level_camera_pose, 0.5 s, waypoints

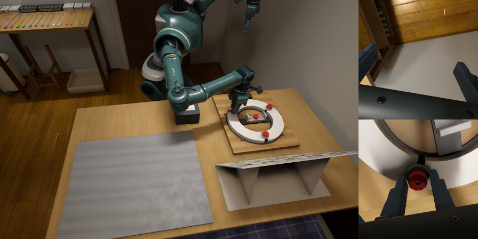R 283 722 695, 0 100 0, 9 0 -100, 32. L 395 526 1170, 0 100 0, 27 0 96, 110. Base. Camera 792, 1 76 65, 100 -1 0
R571681424500600500509500400032 L599632543500600500527500596110 B500500500

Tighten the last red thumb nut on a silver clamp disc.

R571681424500600500595500468032
